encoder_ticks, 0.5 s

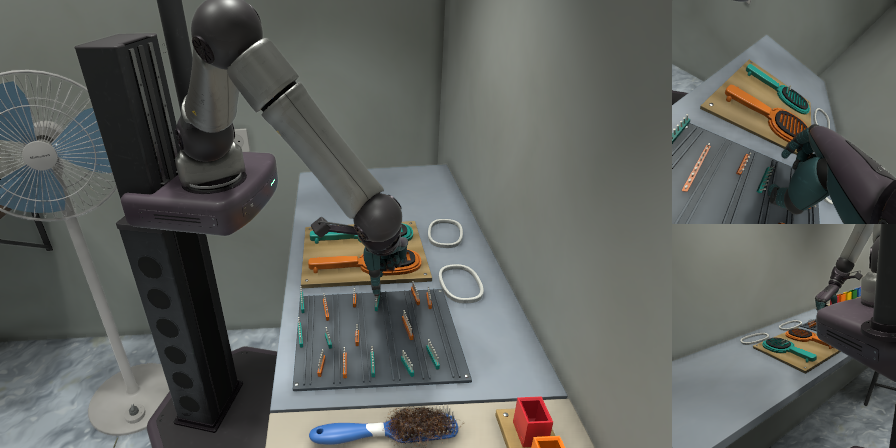R joints 46 50 26 100 15 55 -132, 438 -89 58, 0 1 -100, -9 100 1, 26, tips 15 18 124, 15 76 125, 6 43 74, -10 40 66, -21 40 59. Torso joints 688. Base. Camera 604 -876 647, -26 83 -49, 96 27 -6
2572,2616,2340,3181,2220,2669,547,26,15,18,124,15,76,125,6,43,74,-10,40,66,-21,40,59,688,0,0,2048

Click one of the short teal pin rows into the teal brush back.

2574,2629,2335,3168,2213,2671,543,26,14,18,124,15,75,125,6,43,74,-10,40,66,-21,40,59,688,0,0,2048
